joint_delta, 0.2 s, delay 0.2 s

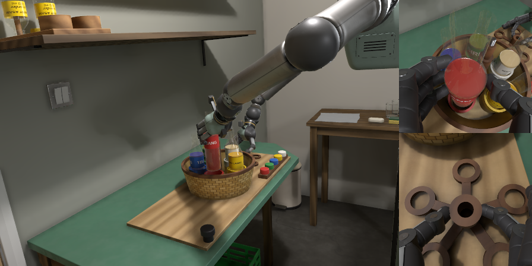R joints 53 34 -92 53 -33 33 117, 580 -158 49, 9 73 -68, 99 -13 0, 34, tips 0 -26 144, 23 82 144, 0 25 146, -23 89 140. L joints 47 72 -77 112 -15 -3 155, 558 218 253, 55 -59 -59, -73 -68 0, 47, tips 0 33 144, 23 -25 147, 0 -32 147, -23 -29 147. Torso joints 920. Camera 107 1218 564, 43 -86 -26, -90 -42 -9

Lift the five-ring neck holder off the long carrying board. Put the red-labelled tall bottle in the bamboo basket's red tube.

R500500500500500500500485t500531486i500500500m500453473r500501500 L492491496486503500483485t500468488i500520494m500519494r500519494
